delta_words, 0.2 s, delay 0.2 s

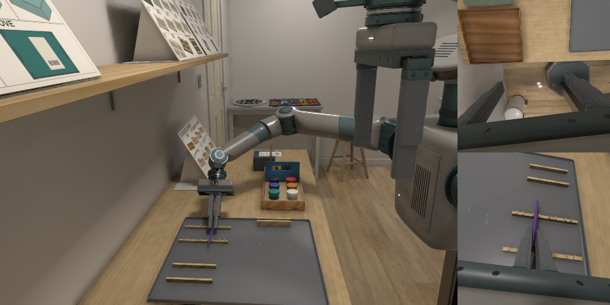R -75 595 1066, -8 70 -71, -99 0 11, 8. L 205 151 463, 0 100 0, 2 0 100, 128. Base. Camera 627, -1 30 95, 100 4 0

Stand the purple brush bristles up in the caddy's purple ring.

R right 11 up 119 away 15 tipaway 3 ccw 2 tipleft 1 close 8 L right 1 tipaway 0 B500500500
